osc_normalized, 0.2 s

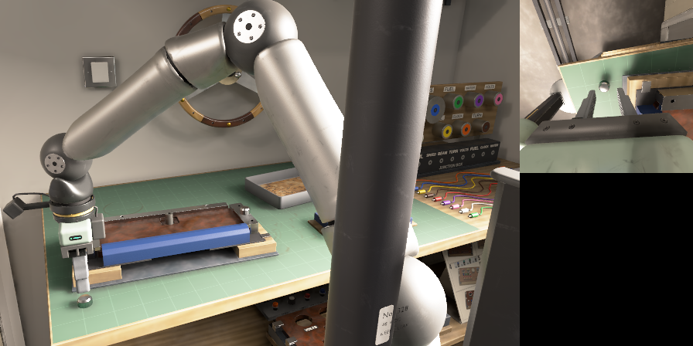R 444 329 902, 0 0 -100, 100 -7 0, 39. Base. Camera -287 352 1333, 84 -43 -32, -44 -90 2

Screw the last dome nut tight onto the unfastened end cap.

[-0.021, 0.005, -0.062, -0.001, -0.006, 0.332, 0.29, 0.000, 0.000, 0.000]
